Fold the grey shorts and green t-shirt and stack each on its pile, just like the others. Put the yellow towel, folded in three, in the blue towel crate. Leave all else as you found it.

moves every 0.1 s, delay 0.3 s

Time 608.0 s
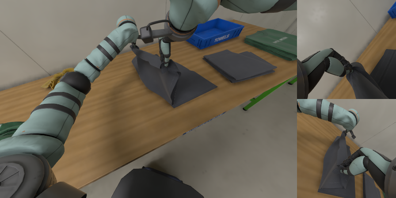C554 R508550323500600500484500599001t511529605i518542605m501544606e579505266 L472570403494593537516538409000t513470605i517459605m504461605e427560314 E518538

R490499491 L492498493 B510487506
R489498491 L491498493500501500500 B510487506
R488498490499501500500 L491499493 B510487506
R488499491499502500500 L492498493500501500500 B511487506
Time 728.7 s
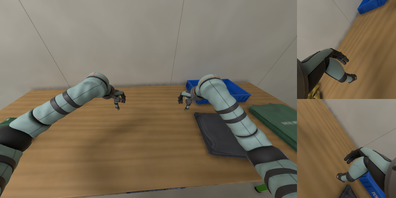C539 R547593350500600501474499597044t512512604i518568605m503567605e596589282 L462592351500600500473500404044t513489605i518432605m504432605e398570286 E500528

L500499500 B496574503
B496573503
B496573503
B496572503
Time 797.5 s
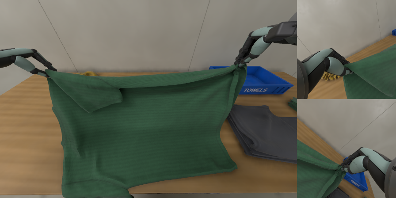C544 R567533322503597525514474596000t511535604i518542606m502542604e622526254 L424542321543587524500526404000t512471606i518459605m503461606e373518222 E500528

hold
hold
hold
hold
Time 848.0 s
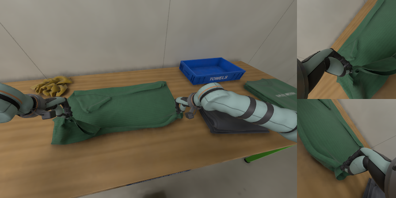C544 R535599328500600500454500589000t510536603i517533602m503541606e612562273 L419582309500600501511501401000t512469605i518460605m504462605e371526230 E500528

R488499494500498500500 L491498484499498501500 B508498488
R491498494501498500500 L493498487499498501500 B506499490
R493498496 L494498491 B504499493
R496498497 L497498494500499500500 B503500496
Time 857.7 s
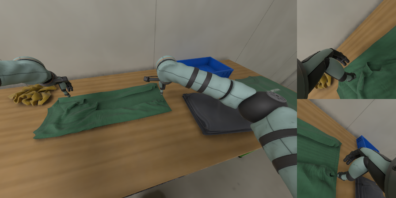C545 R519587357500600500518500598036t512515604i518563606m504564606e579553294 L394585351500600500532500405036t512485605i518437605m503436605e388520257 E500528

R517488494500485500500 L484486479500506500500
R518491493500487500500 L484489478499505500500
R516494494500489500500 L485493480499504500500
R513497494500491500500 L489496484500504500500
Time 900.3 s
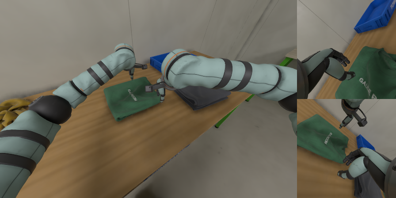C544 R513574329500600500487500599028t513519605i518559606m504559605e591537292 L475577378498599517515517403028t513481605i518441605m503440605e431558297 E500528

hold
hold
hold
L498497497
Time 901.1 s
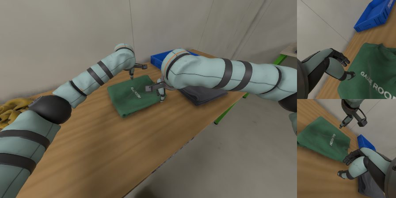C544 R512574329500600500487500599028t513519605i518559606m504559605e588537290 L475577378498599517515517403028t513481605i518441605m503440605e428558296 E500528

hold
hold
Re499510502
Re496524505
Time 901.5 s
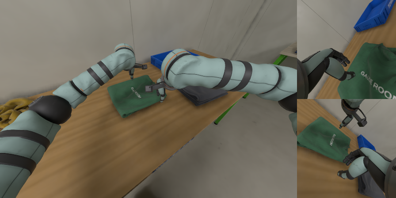C544 R512574329500600500487500599028t513519605i518559606m504559605e588537290 L475578378498599517515517403028t513481605i518441605m503440605e428558296 E500528

Re494531506
R499499499t500498499i499502499m500502500e493528505 L499499499t500503500i500497500m500497500
R491499500501502500500t500495499i499506499m500506500e487515506 L493498499500503500500t500506500i500494500m500494500
R482499500501504500500t500495500i500506500e480503507 L486498499500506500500
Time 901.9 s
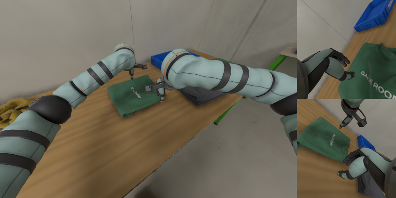C544 R512574329500600500487500599028t513519605i518559606m504559605e588541291 L475578378498599517515517403028t513481605i518441605m503440605e428557296 E500528

R475499500502506500500e474497508 L480499499500509500500
R471500501502508499500e469495509 L476500500500511500500
R468502502502509499500 L473501501499512500500
R466503503503509500500 L472502501499514500500
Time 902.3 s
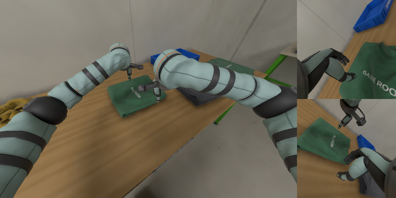C544 R507574330500600501492499600038t513514604i518564605m504565605e582547293 L471578378498599517509517402038t513486605i518435605m503435605e425558295 E500528

R466504503503509500500 L473502501499515500500
R467505502503510500500 L474503500499514500500
R470506502503510501500 L475503500499514500500
R472507502503510501500 L477504500499515500500
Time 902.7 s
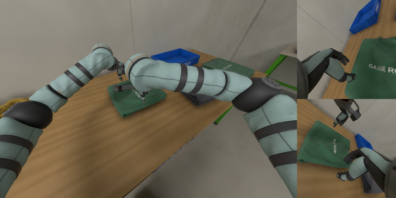C545 R493576331501600504505496600039t513513605i518565605m504565605e567543296 L460579379502599516489516402039t513486605i518435605m503435605e415560292 E500528

R474508502503510500500 L480506500500515500500
R476509502503510500500 L481505500500514501500
R478509503503509500500 L482506499500515501500
R480510503503509500500 L484508499500515500500
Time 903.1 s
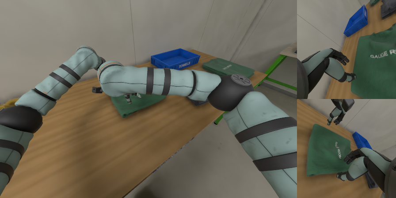C544 R479579333502600507521492597039t513513605i518565605m504565605e550541297 L449581379505599514467515407039t513487605i518435605m503435605e408561288 E500528

R482514502502508500500 L486513499500515500500
R484518502502508500500 L487516499500514500500
R486519501502507500500 L489516499500513501500
R489518501502506500500 L492516498500511501500
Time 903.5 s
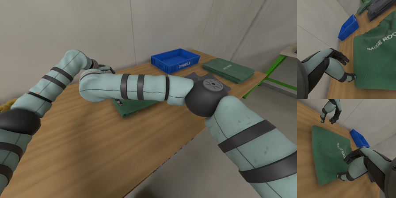C544 R469585335505599510535489593039t513513605i518565605m504565605e534542293 L441586380508599512447515417039t513487605i518435605m503435605e406563287 E500528

R493515500502505500500e482519490 L494513498500509501500
R495511499501503500500e487520492 L496510498500507500500
R499506499e492512495 L499504498500504500500
Re497504499 L501500498
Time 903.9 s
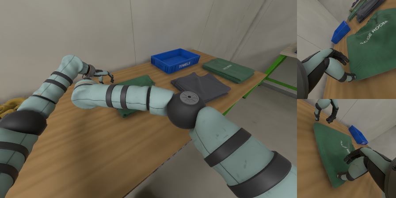C544 R463594336507599512545486588039t513513605i518565605m504565605e523548288 L436594380510599510432514428039t513487605i518435605m503435605e409565288 E500528

hold
R501498498
hold
R501498498500501500500
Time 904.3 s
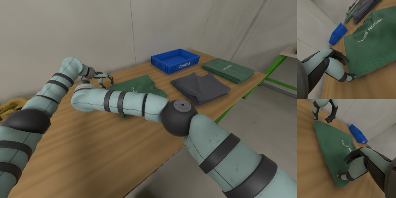C544 R462597337507599512547486587039t513513605i518565605m504565605e519553286 L435596380510599510428514432039t513487605i518435605m503435605e411565289 E500528

hold
L502498497
R502498499
hold
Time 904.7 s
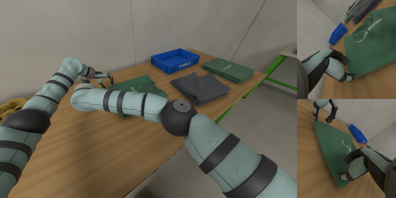C544 R462596336507599512547486587039t513513605i518565605m504565605e519553286 L435596380510599510428514432039t513487605i518435605m503435605e411565289 E500528

hold
hold
R502504498500500501500 L501504498500500501500
R503511498499500502500e501500501 L502510498499500502500
R503515498498500501500e501497500 L503514499
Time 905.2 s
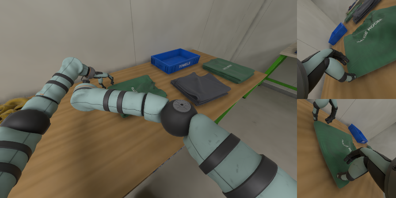C544 R462596337507599512547486587039t513513605i518565605m504565605e519553286 L435596380510599509428514432039t513487605i518435605m503435605e411565289 E500528

R504515498498500501500e500499500 L503514499499500502500
R503514498498500502500e500500500 L502514499498500502500
R503511499498500502500e500499499 L503511499
R503506498 L503506498499500501500
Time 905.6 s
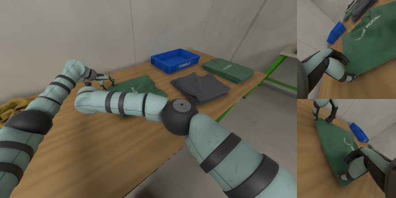C544 R462601336506599511547488587039t513513605i518565605m504565605e520552287 L436601380509599508428512432039t513487605i518435605m503435605e412567289 E500528

hold
hold
R501498499
Lm501501500
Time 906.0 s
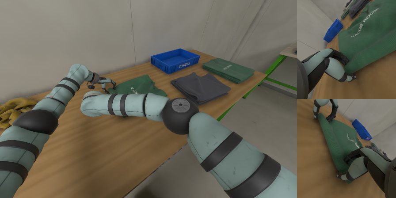C544 R463607336504600508547491588039t513513605i518565605m504565605e520552287 L436607380507600506428509431039t513487605i518435605m503435605e415567291 E500528

hold
R502499499i499499500 L501499497
hold
R501499499m499500501 L501500498
R501500499
L501499497m500500501
Lm499500501
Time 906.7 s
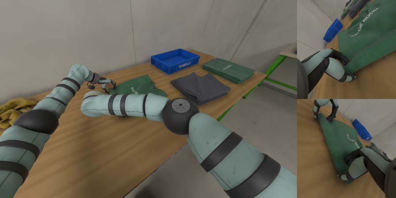C544 R463607336504600508548491588039t513513605i518565605m504565605e520552287 L436607380507600506428509431039t513487605i518435605m504435605e415567291 E500528

L501499498
Ri501500500 L501500498
R502500498
Ri501501500
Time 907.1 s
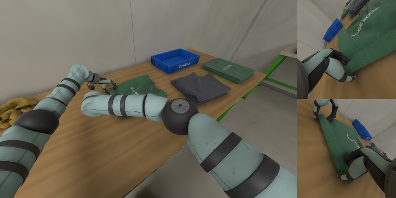C544 R463607337504600508548491588039t513513605i517565605m503565606e520552287 L436607381507600506428509431039t513487605i518435605m504435605e416567291 E500528

Rm501500500
hold
Li501501500m500500499
hold
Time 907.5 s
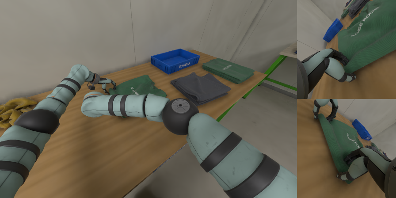C544 R463607337504600508547491588039t513513605i518565605m504565605e520552287 L436607381507600506428509431039t513487605i518435605m503435606e416567291 E500528

hold
Rt500501500i499499500 Lt500499500
R501499500t500506500i499495500m499495500 L502499498t500495500i500505500m500504500
Lm500504501
R502499500i500495500m500495500 L502499499t500495500i500505500m500504501
R502500500t500505500i500495500m500495500 L502499499t500495500i500505500m500504500
R502500500t500505500i500494500m500495500 L502499498i500505500m500505500
R502499500t500505500i500494500m500495500 L502500499t500496500i500505500m500505500
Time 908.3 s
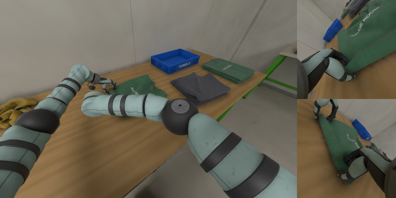C544 R463607337504600508548491587033t513517605i517562605m503562605e520552287 L436607381507600506428509431033t513484605i518438605m504438605e416567291 E500528

R502500500t500505500i500494500m500494500 L502500499t500495500i500505500m500505500
R502500500t499505500i500493500m500494500 L502499499t500495500i500506500m500505500
R502500501t499506500i500493500m500494500 L502500499t500495500i500506500m500505500
Rt499507499i500492499m500494499 L502500498t500495500i500506500m500505500
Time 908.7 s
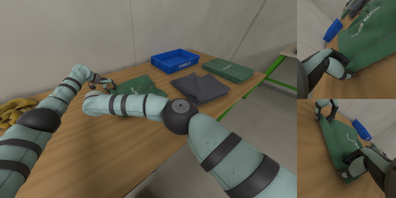C544 R463607338504600508547491588024t513522605i517557606m503558605e520552287 L437607382507600506428509431025t513479605i518442605m504442605e418566292 E500528

R501500500t499507499i500491499m500494499 L502500498t500494500i500507500m500505500
R501500500t499507499i500491499m500494500 L502500499t500493499i500508499m500505500
R502500500i500497499m500495500 L502500499t500492499i500509499m500505500
R502500501t499502499m500494500 L502500498t500492499m500506500
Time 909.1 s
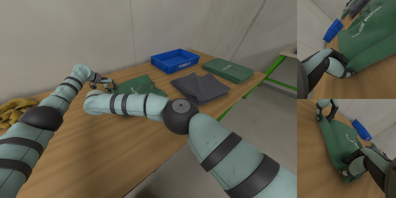C544 R464607339504600508548491587013t513526605i518552606m503552606e520552287 L438607382507600506428509431016t513475605i518446606m504447605e419565293 E500528

R502501501m500493499 L502500498t500497499i499503499m500506500
R502500500m500493499 L502501498m500506499
R502500500t500512497i500494498m501497498 L503500498t500494499i499504499m500502499
Rt501523492i499487495m501494496 Lt502481494i499511496m500505497
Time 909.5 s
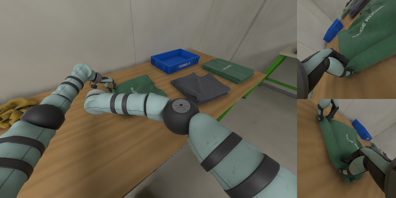C544 R464607339504600508548491588008t513527605i518549606m503548606e520552288 L438607383507600506428509431009t512473606i518451607m504451606e421564294 E500528

Rt503532485i499481491m501492494 Lt503471489i499518493m500508496
Rt503531485m500491495 Lt505466483i498521489m500510494
Ri499482491 L501500497t505467484i499520490
hold
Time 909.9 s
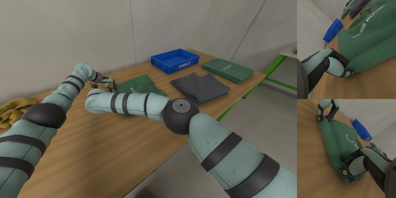C544 R464607340504600508548491588006t514528605i518547605m503545606e520553288 L439607383507600506428509431008t512474606i518453606m504454606e422563294 E500528

Ri500481491
hold
hold
Rt503531485
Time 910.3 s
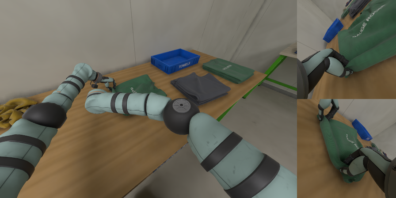C544 R464607340504600508547491588003t514530605i518546605m502544604e521553288 L439607384507600506428509431003t511471605i518456605m502455605e423563294 E500528

hold
R502497499 L501498496
R503492499m502491496 L502492497501500500500
R503486500501500499500 L503486498
R504481500 L505481498502500499500
R505479500502500499500 L505477498502500498500
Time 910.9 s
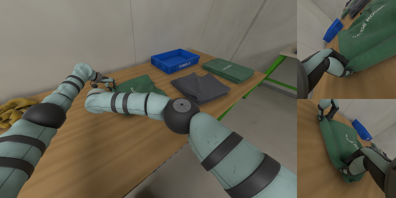C544 R465606340504600508547491588003t513530605i516546605m502544605e521552288 L439607383507600506428509431003t511471605i518456605m502455605e422563294 E500528

R505478500 L504477498502500498500i498520490
R504480500501500499500m501490495 L504479498
R504483500501500499500 L504482498501500499500
R503486500501500499500i500480491 L503486498
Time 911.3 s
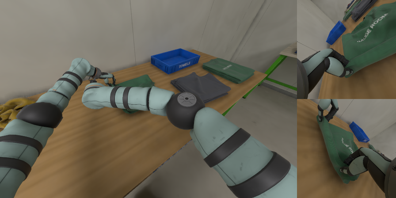C544 R466599340505599510547488587003t513530605i516546605m503544605e522548288 L440599384508599508428512432003t511471605i518456605m502455605e420562293 E500528

R502493499i500480490 Lm502510495
L501497497
Rt504532484i499480490
hold
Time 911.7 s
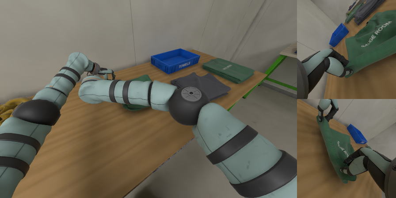C544 R467592341507599512547487587003t513530605i517546605m501544605e523544289 L441593385510599510428514432003t511471605i517455606m502455605e420559293 E500528

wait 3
R503498498 L502498496
hold
L501498496
hold
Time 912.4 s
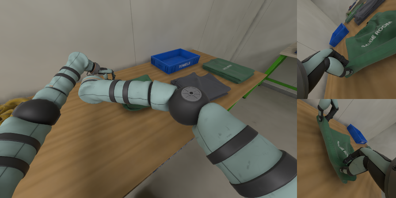C544 R467592341507599512547487587003t514530605i518546605m501544605e523544289 L441593385510599510428514432003t511471605i517455606m502455605e420559293 E500528

hold
hold
R505493500501499500500 L505493499
R509487502501499499500 L508487500501499499500
R511483503501499499500 L511483501
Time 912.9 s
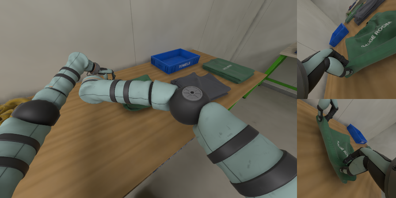C544 R467592341507599512547487587003t514530605i518546605m501544605e524544289 L441593384510599510428514432003t511471605i517455606m502455605e419560293 E500528

R512481503501499499500 L511481502501499499500
R514479504501499499500 L512479501501498499500
R515478505501499499500 L513477501501498498500
R516476505501498498500 L514474501501499498500
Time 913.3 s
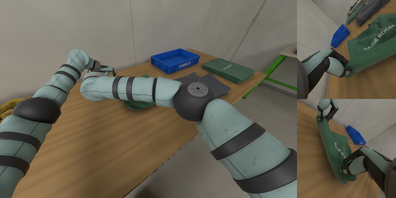C544 R470588342508599513546485588003t514530605i518546605m501544605e527542290 L444588386511599510429515431003t511471605i517455606m502455605e422557294 E500528

R518473504501498498500 L515472500501498498500
R520471504502497498500 L515470498502497498500
R521469504502496497500 L515469497503496498500
R521468504502495496500 L514468497503494497500
